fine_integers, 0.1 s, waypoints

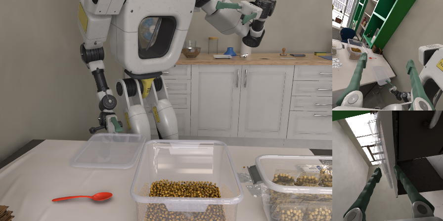R 174 -318 6, 96 -28 0, 0 0 -100, 40. L 415 97 511, 12 -99 -7, -90 -14 42, 124. Camera 1242 -904 482, -75 59 -29, 62 78 -1
17368,-31782,613,-10551,14147,-14181,3972,41534,9651,51102,15081,-8452,9513,12400

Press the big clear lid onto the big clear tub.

18076,-31955,614,-10567,14205,-14175,3972,41541,9704,51092,15108,-8435,9506,12400
